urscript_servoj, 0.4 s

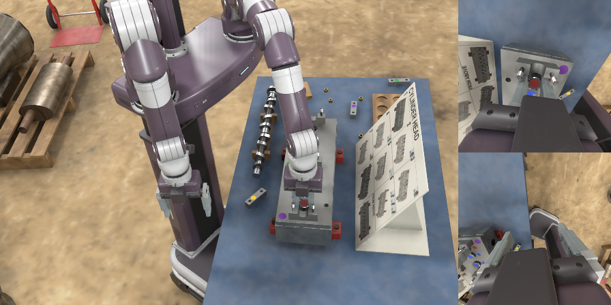R joints 33 18 37 119 1 6 18, 283 -335 231, 1 0 -100, -79 -61 0, 94. L joints -35 65 12 67 0 35 -25, 466 -93 147, 0 0 -100, -87 -50 0, 28. Torso joints 903. Base. Camera 975 -797 1196, -53 49 -69, 75 65 -12
servoj([0.5790, 0.3139, 0.6405, 2.0787, 0.0213, 0.1000, 0.3174]) # right
rq_move(0) # right
servoj([-0.6073, 1.1410, 0.2177, 1.1631, -0.0059, 0.6186, -0.4337]) # left
rq_move(180) # left
set_torso([0.903])
set_base([0.000, 0.000, 0.0000])

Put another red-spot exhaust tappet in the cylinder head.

servoj([-0.6085, 1.1683, 0.2182, 1.1430, -0.0052, 0.6091, -0.4329]) # left
rq_move(210) # left
set_base([0.000, 0.000, -0.0003])
